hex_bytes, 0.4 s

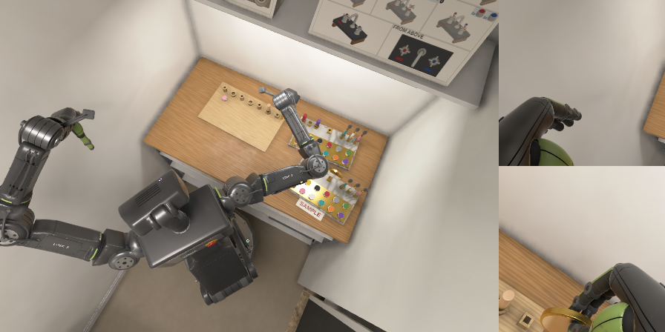R 166 1126 692, 0 100 1, 49 0 87, 4, tips 15 36 124, 24 54 126, 6 55 126, -10 40 60, -21 40 54. L -523 769 378, 0 100 0, 47 0 -88, 96, tips 15 12 123, 21 -106 124, 4 -106 125, -13 -107 122, -28 -104 102. Base. Camera 1304, 0 95 32, 100 0 0

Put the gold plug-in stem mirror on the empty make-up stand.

37777874E7F67FB79DFFF8008008008008008008008008008018077F47FE8067F280380E7FC800800800000800800800800800800800800800800800800800800800800800800
